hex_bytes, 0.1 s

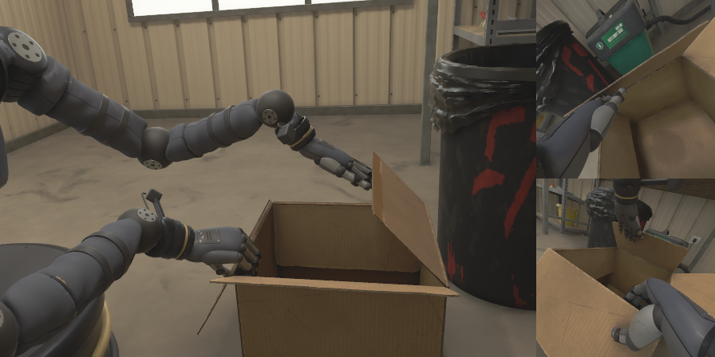R -82 455 778, 26 88 39, 94 -32 9, 31, tips 16 18 125, 21 67 126, 4 60 125, -12 58 122, -28 59 110. L 110 376 874, 2 100 0, -100 2 3, 28, tips 56 -104 74, 26 -140 101, 4 -154 102, -17 -145 97, -40 -122 85. Camera 700, -2 34 94, 100 7 0

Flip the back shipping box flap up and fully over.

800800800800800800D6280080080080080080080080080080080080080080080085C71E7C98138047F9B49800800800800800800800800800800800800800800800
